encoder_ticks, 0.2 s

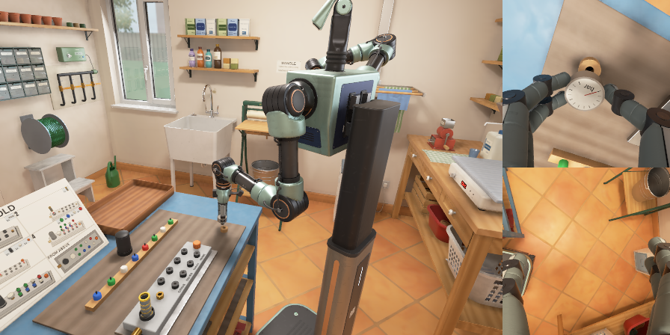R joints 1 119 137 -95 60 -59, 433 -370 443, 41 -15 -90, 32 -90 29, 126, tips 0 -75 146, 12 74 147, -12 74 147. L joints -13 -2 114 -2 -98 -42, 354 227 74, 5 0 -100, -76 65 -4, 34, tips 0 26 145, 12 -25 146, -12 -26 147. Torso joints 907. Base. Camera -431 908 745, 62 -68 -39, -73 -69 3
2062,3402,3608,969,2736,1382,126,0,-75,146,12,74,147,-12,74,147,1896,2023,3349,2027,931,1574,34,0,26,145,12,-25,146,-12,-26,147,907,0,0,2048

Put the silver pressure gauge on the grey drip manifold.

2061,3407,3609,970,2732,1384,126,0,-75,146,12,74,147,-12,74,147,1856,2107,3400,2110,1059,1614,19,0,13,141,12,-15,143,-12,-15,144,907,0,0,2048
